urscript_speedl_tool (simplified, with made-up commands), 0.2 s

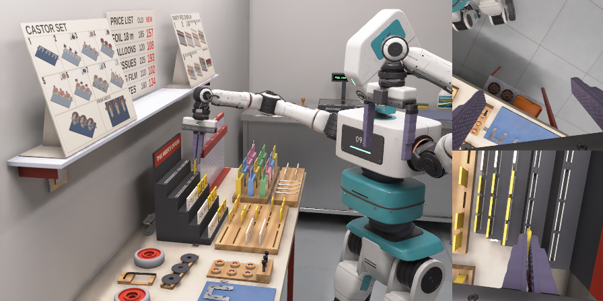R -121 584 1904, -11 98 -13, -97 -8 21, 4. L 415 363 1281, 0 100 0, 45 0 -89, 128. Base. Camera 807, 0 27 96, 100 1 0

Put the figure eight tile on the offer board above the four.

right: speedl(in_tool([-0.005, -0.008, 0.034, 0.00, 0.00, 0.00]), a=5)
right: rq_move(255)
left: speedl(in_tool([0.000, 0.000, 0.000, 0.00, 0.00, 0.00]), a=5)
left: rq_move(0)
set_base([0.000, 0.000, 0.00])
